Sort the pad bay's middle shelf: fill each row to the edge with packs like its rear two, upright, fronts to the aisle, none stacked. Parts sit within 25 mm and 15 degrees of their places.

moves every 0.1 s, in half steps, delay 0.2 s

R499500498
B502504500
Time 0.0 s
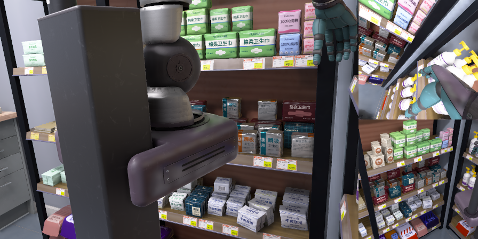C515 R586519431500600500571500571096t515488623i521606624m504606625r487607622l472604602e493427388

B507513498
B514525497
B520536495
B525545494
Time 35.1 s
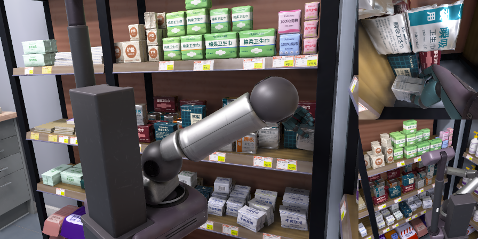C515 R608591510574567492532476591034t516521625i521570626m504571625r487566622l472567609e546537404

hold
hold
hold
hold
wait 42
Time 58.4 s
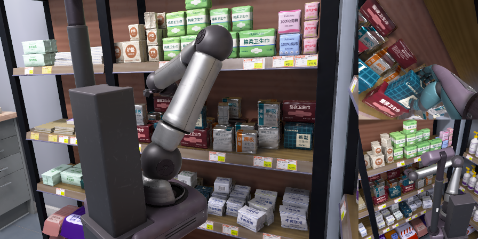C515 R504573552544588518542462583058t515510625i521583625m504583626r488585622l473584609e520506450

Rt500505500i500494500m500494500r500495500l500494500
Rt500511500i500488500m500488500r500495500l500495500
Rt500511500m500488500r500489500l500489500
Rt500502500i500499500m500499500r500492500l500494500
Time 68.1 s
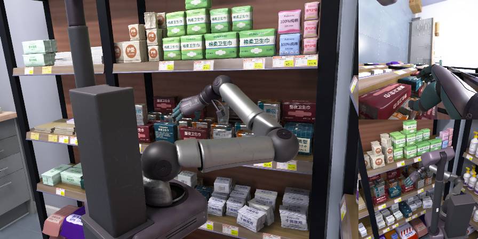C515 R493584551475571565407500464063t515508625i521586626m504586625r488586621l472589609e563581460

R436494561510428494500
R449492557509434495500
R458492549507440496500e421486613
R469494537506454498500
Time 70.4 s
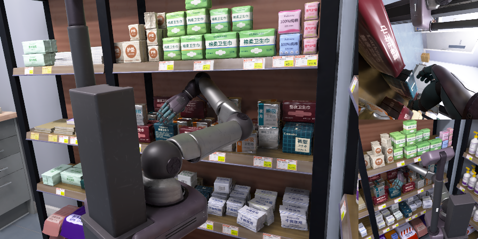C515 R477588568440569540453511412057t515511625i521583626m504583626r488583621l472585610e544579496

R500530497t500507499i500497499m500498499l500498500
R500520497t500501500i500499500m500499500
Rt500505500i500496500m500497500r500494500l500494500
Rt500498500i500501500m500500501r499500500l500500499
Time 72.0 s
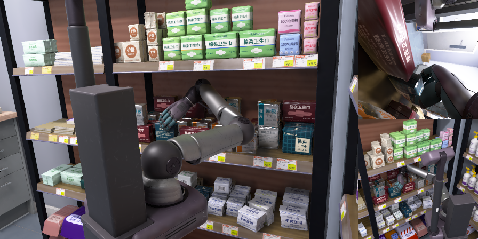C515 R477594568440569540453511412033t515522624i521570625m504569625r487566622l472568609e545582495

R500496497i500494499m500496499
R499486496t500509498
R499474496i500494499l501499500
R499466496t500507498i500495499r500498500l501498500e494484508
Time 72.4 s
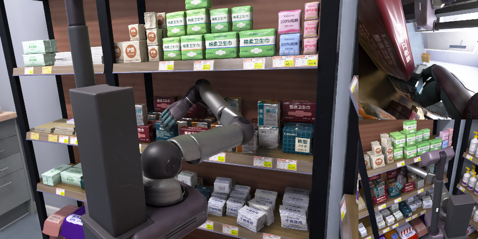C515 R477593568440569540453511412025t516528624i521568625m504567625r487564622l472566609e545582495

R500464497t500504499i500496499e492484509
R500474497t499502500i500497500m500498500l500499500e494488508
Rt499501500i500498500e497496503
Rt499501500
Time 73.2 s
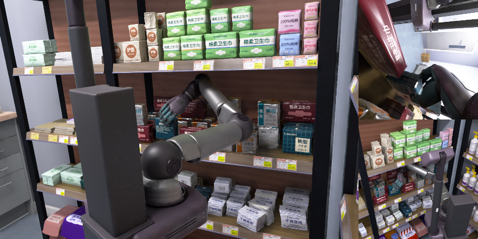C515 R477588568440569540453511412028t515524625i521568626m504567625r487562622l473563609e544579496

Re495512507
Re486528515
Re480544520
R500498497r500498499l500499500
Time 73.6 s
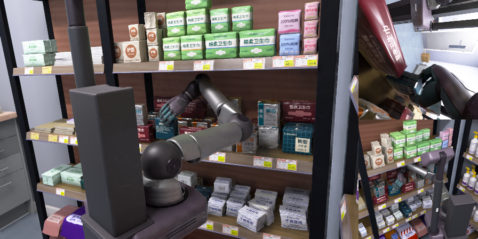C515 R477587568440569540453511412029t516523625i521568626m504567625r487562622l473563609e544581496

Re474550522
Re476548521
hold
hold
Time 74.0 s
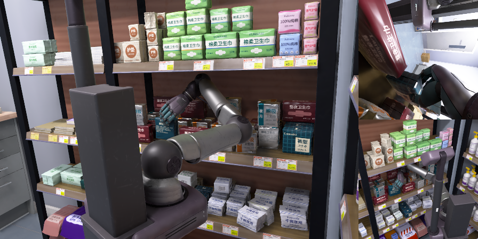C515 R477587568440569540453511412029t516523625i521568626m504567625r487561622l473562609e543583497

hold
hold
hold
R496496493500508500500e514494485
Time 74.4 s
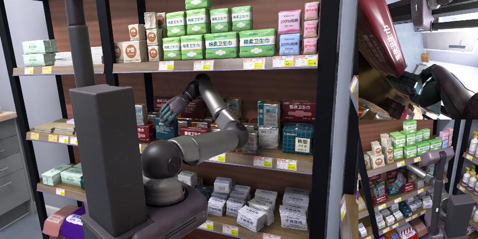C515 R477587568440569540453511412029t516523625i521568626m504567625r487561622l473562609e541588499

R491496487503518500500e531490468
R486496478504532502500
R482498473504546502500
R479498470503554503500
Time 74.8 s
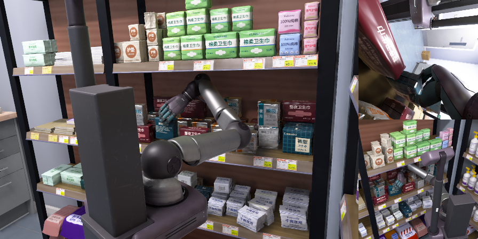C515 R476587567444569546446512417029t516523625i521568626m504567625r487561622l473562609e545587495

R481496472501558502500
R484494472498560501500e540500442
R488492476496562501500
R490492482494562502500
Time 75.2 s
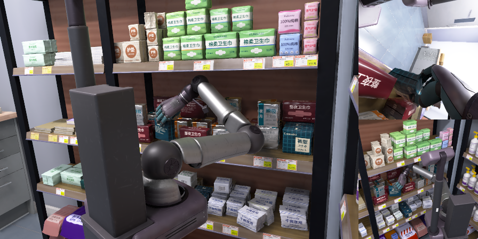C515 R473587564462568562422512439029t516523625i521568626m504567625r487561622l473562609e553587484

R493492485493562504500
R496492490493560504500e523452456
R499494493493560504500e517442462
R503494497494560502500
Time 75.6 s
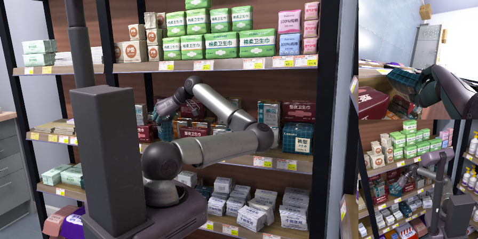C515 R473586562485571569405509471029t516523625i521568626m504567625r487561622l473562609e557581476

R504496502496562501500e505418469
R505498503497562500500
R505500506500562500500e490412482
R502502509503560500500
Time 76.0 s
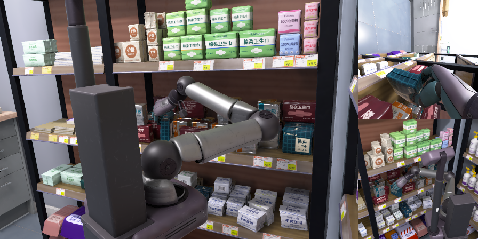C515 R474586562510573568401508506029t516523625i521568626m504567625r487561622l473562609e558568471

R501506510506560500500
R501510510507558499500
R501516510509552498500e465436520
R501520507507536499500
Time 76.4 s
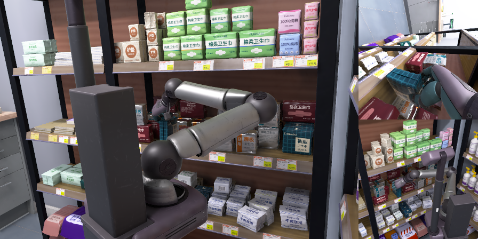C515 R476587564533572561409508540029t516523625i521568626m504567625r487561622l473562609e554552470

R501522504506522500500
R500522500
R500520497
R499514496t499499500i500502500m500503501r500506501l499506501
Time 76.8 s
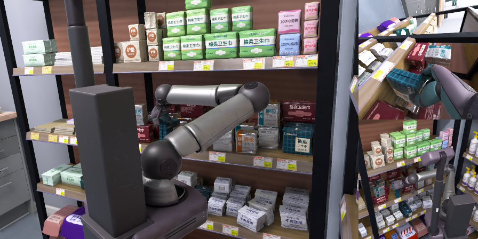C515 R476591565544570557417507555029t516523625i521568626m504567625r487561622l473562609e551548473

Rt499491500i500511500m500512501r500515501l498518502
Rt500485499i500517499m500518499r501520500l498522501
Rt500486499i500515499m500515499r501515500l501517499
Rt500491499i500508499r500512499l502511498
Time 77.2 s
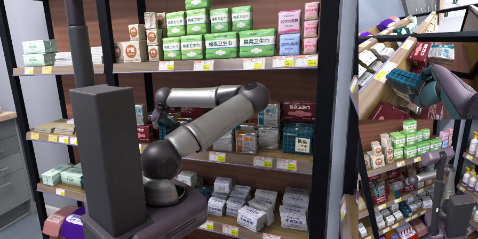C515 R476593565544569557417507555047t515516625i521578626m504577626r487574622l470578612e551549473

Rt500497500r500507499
hold
Rr500502500
hold
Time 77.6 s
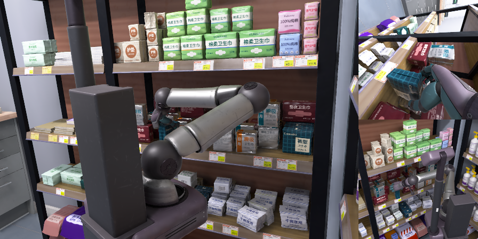C515 R476593565544569557417507555063t515507624i521586625m504585625r488586621l472589609e551549473

hold
hold
hold
hold
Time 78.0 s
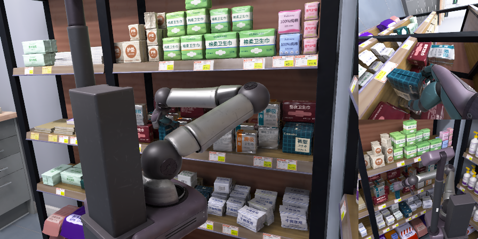C515 R476593565544569557417507555063t515508625i521586625m504585625r488587622l472589609e551549473

hold
R499488498
R499476498
R500466497
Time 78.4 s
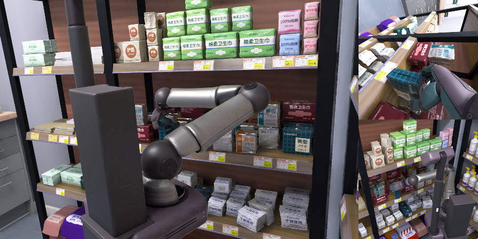C515 R476593565544569557417507555063t515508625i521586625m504585625r488587622l472589609e551549473

R500462497t500497500i500503500m500504500r500503500l500502499
R503462497500500503500e499492493
R504464499498500507500l500502499e506504492
R509474498496500520500l501500500
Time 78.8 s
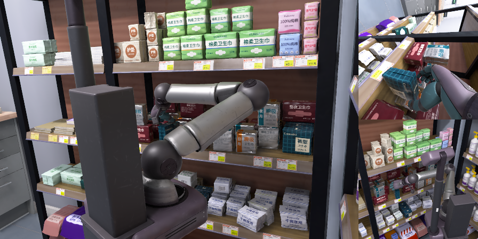C515 R476587565544570557417507555067t515506625i521588625m503588625r488589622l472590609e550546472

R514484498492500531500
R517490498490500540500
R519492497490500543500l500501500
R519488497490500546500e534572478
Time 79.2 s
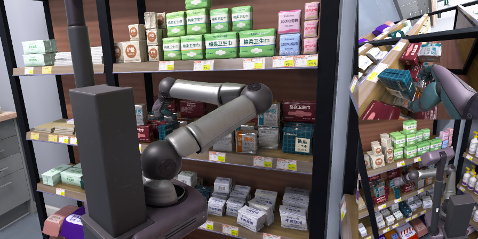C515 R478584565533577554417497555069t515505625i521589625m503589625r488589622l473590609e554552469

R519488497490502546500e531572478
R516486497491502548500e525576483
R515486495491502545500
R510488494493502541500
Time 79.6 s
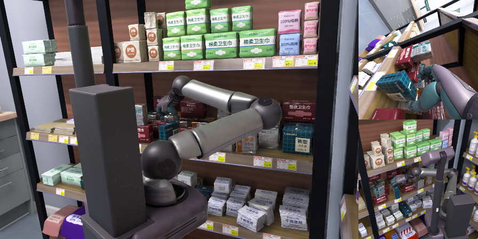C515 R480583565511586549421477556069t515505625i521589625m503589625r488589622l473591608e559563466

R509490495493502532500
R506494498497502521500
hold
hold
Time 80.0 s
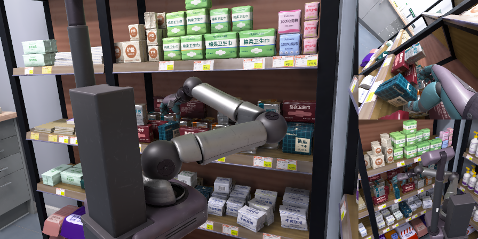C515 R481581564493588546427464558069t515505625i521589625m503589625r488589622l473591608e562572463

hold
R493506498
R487514500
R484526503
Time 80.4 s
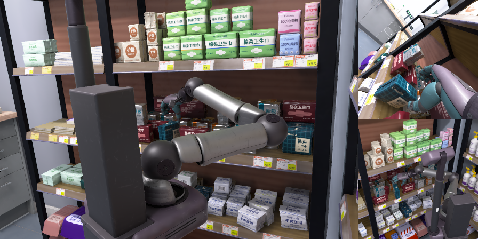C515 R481581565492588546428463558069t515505625i521589625m503589625r488589622l473591608e562573463

R485536505e499516508
R489542502e499524508
R494544500t500504500i500494500m501495500r500495500l500495501
R497542497
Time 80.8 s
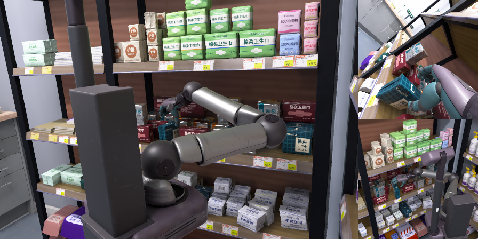C515 R478587566492588546428463558069t515505625i521589625m503589625r488589622l473591608e562575464

R500538497t500504500m500495500r500495500l500495500
R500530497t500499500i500499500m499500500
R500524497t500504500i500497500m500499500
R500516497t500502500i500500501m500499500
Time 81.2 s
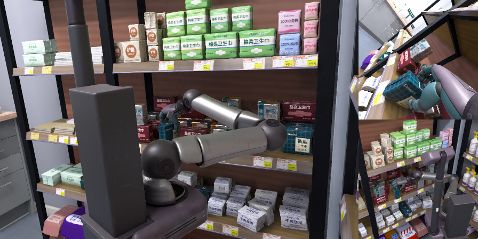C515 R478594566492588546428463558060t515508625i521583625m504584625r488584622l473585609e562578464

Rt500503500i500497500r500494500l499495500
Ri500501500m500499500r500499500l500501500
Rt500505500i500495500m500494500r500495500l500494500
Rt500511500i500489500m500488500r500489500l500494500
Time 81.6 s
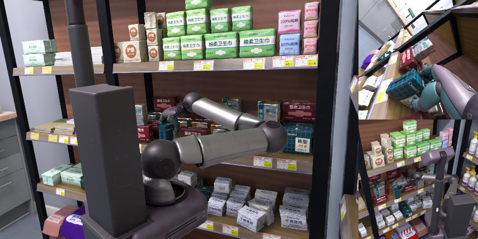C515 R478596566492588546428463558057t515511625i521581625m504584625r488581622l472582609e562579463

Rt500511500m500488500r500488500l500489500
Rt500509500i500495500m500495500r500495500l500495500
Rt500504500i500497500m500496500r500496500l500496500
Rt500505500
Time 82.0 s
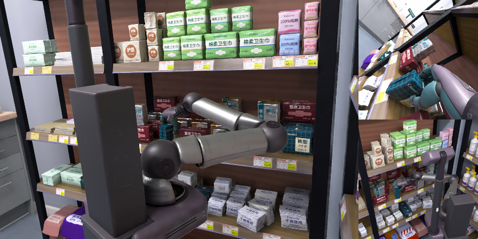C515 R478596566492588546428463558039t515519625i521572626m504573625r487573622l473574609e562579463

Rt500504499m500498500r500492500l500494500
Rt500510498i500494499m500497499r500492500l500494500
Rt500515497i500492499m500496499
Rm500496499l500497500
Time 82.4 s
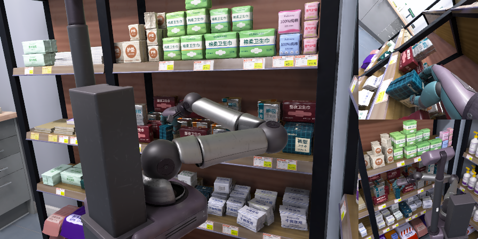C515 R478596566492588546428463558036t516520625i521571626m504571626r487569622l472569609e562579463

Rm500497499
R499492498t500509498m500497500r500496499l500498500
R499482498t500506499r500495499l500498500
R499470498t500504499i500497499m500498500e500492503
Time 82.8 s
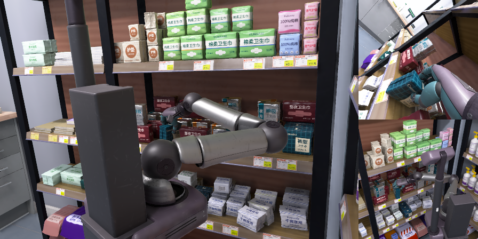C515 R478596566492588546428463558028t516525624i521567625m504568625r487567622l472566609e562578463

R499460496l500498500e497486505
R499462496t499504499i500498500r501497500
R500466497
Rt499504499i500499500
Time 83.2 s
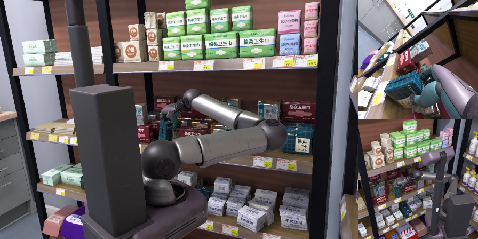C515 R478590565492588546428463558030t517522625i521567625m504567625r487564622l472564609e562576464

R500488497
hold
Rt499505500
hold
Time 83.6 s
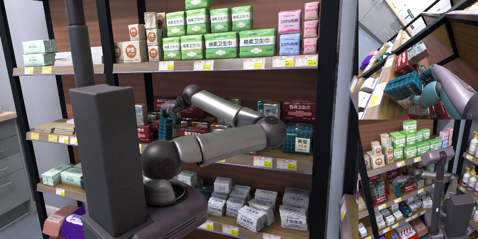C515 R478588566492588546428463558031t516521625i521567625m504567625r487564623l472563609e562575464

hold
hold
Rr500497499
R499496496
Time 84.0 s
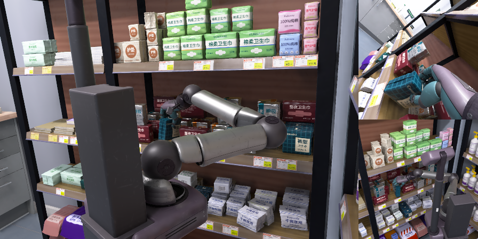C515 R478588565492588546428463558031t516521625i521567625m504567625r487564623l472563609e562575464

R496488490500502503500
R491476481500502506500
R487460464499504511500
R484446448499506514500e508484469
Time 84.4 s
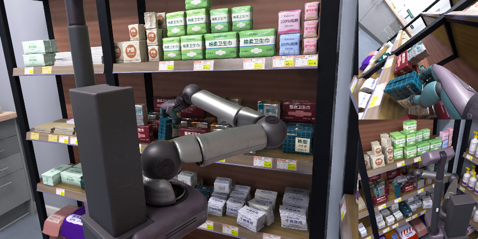C515 R478587564491588546429462559031t516521625i521567625m504567625r487563622l472563609e562574464

R487434430499510517500e509478455
R493430419499514517500e511474440
R508434414499518514500e512474426
R525442415501522510500e512478413
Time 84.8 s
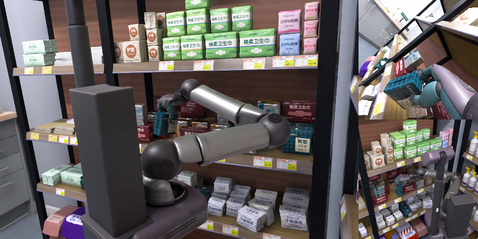C515 R475577554486587547436456563031t516521625i521567625m504567625r487563622l472563609e563570457

R547454417501526507500e512486395
R567466418501530502500e507492383
R586478423500534497500e502500374
R598488426499536493500e495506372
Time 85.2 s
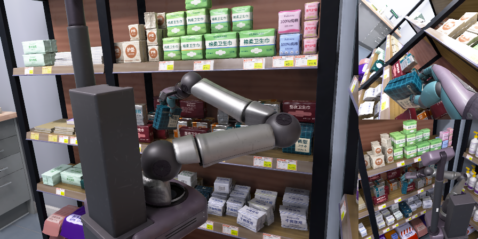C515 R482568540488586549447453571031t516521625i521567625m504567625r487563622l472563609e565567440

R606494433498538491500e489512374
R608500436498540491500e482514378
R611506441498540489500e476514386
R613508444498540489500e471516393
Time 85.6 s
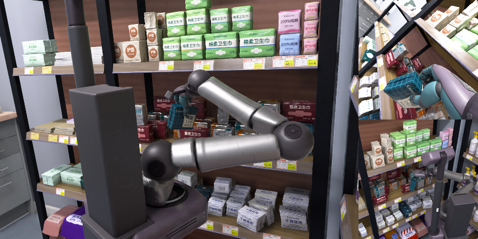C515 R500567529503587550462455581031t516521625i521567625m504567625r487563622l472563609e563569419

R613512447497540487500e467514401
R614516452496540490500e465516411
R614520454496540490500e463514418
R617524457496540490500e464516428
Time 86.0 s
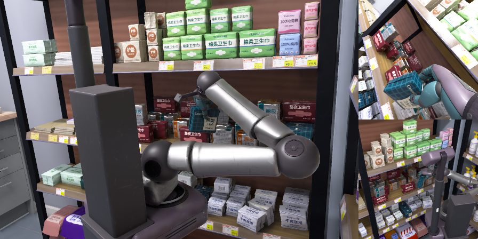C515 R520569519520587546480458588031t516521625i521567625m504567625r487563622l472563609e558572402

R616526460495538491500e466514437
R616528463495536491500e471520448
R616530466496534493500
R619532469498532491500
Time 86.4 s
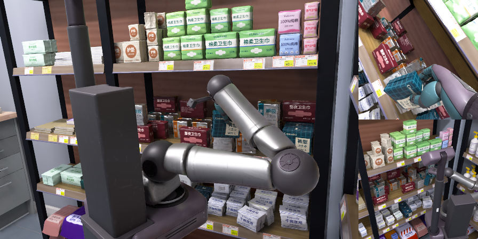C515 R540574512533586538498461592031t516521625i521567625m504567625r487563622l472563609e552575390

R620534473499530493500
R619534476502528493500e483532478
R619536479503528495500e491536484
R619534482503526495500e492540488
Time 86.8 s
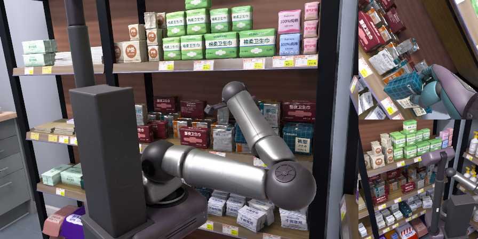C515 R561579507542585530513461591031t516521625i521567625m504567625r487563622l472563609e548580384

R613534484503524495500e496536495
R606532488503520495500e500536503
R592530490505518496500
R577526494505514496500
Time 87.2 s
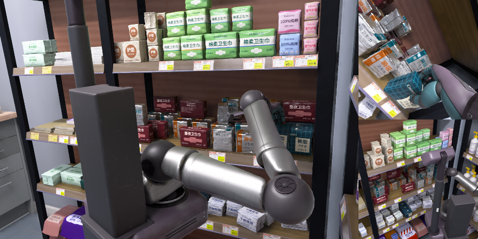C515 R581585503549584526525459588031t516521625i521567625m504567625r487563622l472563609e547586383

R560524496503512497500
R545522500502508496500
R530522504500506497500
R518522508
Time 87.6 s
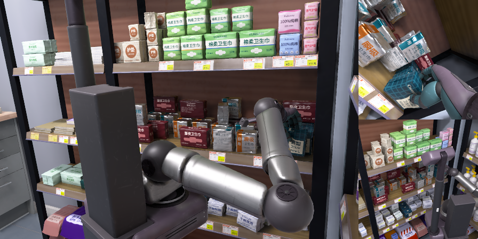C515 R593590502552582524530457585031t516521625i521567625m504567625r487563622l472563609e547590384

R508522509
R504518507t499505499i500499500m501500500r500499500
R500510506t499500499i500504500m500505500r500506500l500507501
Rt499493499i500512500m500512500r500514500l499516501
